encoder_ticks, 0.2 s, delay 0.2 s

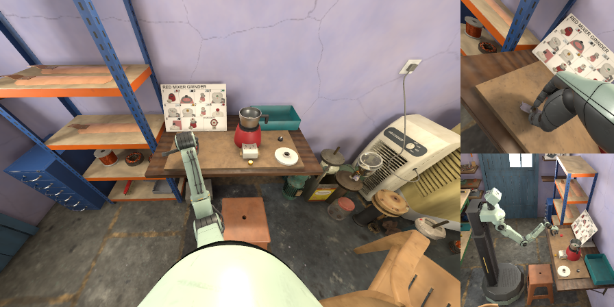R joints -20 30 103 -2 -93 1, 685 226 42, 5 -1 -100, 95 30 4, 6, tips 20 37 148, 21 74 149, 8 52 85, -13 49 76. Torso joints 464. Base. Head 0 46. Camera 110 0 665, 70 0 -72, 0 -100 0
1824,2388,3216,2020,988,2057,6,20,37,148,21,74,149,8,52,85,-13,49,76,464,0,0,2048,2047,2571

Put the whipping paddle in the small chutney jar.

1827,2407,3227,2022,958,2054,0,20,45,146,22,69,148,8,52,78,-13,50,70,464,0,0,2048,2045,2571
